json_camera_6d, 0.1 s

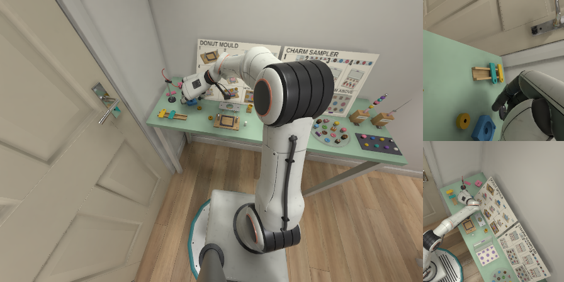R -110 -233 808, -21 4 98, -92 33 -21, 46, tips 21 20 177, 21 112 178, 9 62 106, -14 57 94, -30 55 85. Base. Camera 584, 0 -55 -83
{"arm": {"position": [-0.110, -0.233, 0.808], "rotation": [0.334, 0.942, 0.029, -0.919, 0.333, -0.213], "gripper": 0.046, "thumb": [0.021, 0.020, 0.177], "index": [0.021, 0.112, 0.178], "middle": [0.009, 0.062, 0.106], "ring": [-0.014, 0.057, 0.094], "little": [-0.030, 0.055, 0.085]}, "base": [0.000, 0.000, 0.000]}

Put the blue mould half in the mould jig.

{"arm": {"position": [-0.113, -0.231, 0.822], "rotation": [0.333, 0.942, 0.033, -0.919, 0.332, -0.212], "gripper": 0.045, "thumb": [0.021, 0.020, 0.177], "index": [0.021, 0.113, 0.178], "middle": [0.009, 0.062, 0.106], "ring": [-0.014, 0.057, 0.094], "little": [-0.030, 0.055, 0.084]}, "base": [0.000, 0.000, 0.000]}
